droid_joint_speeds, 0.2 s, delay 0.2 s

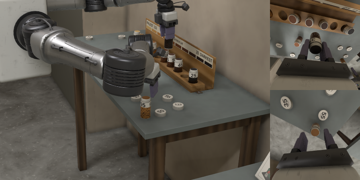R joints 99 80 -107 140 -102 71 -153, 358 -311 926, 21 14 -97, 56 -83 0, 51. L joints 87 6 -75 66 76 -98 53, 627 -12 1003, 10 -1 -99, -8 -100 0, 34. Torso joints 428. Base. Camera -304 -1460 1518, 43 80 -41, 88 -47 1

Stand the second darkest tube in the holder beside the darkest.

[0.00, 0.01, 0.00, 0.00, 0.02, -0.02, -0.06, 0.46, -0.14, -0.59, -0.08, -0.92, -0.17, 0.32, -0.30, 0.70, 0.000, 0.000, 0.000, 0.00]
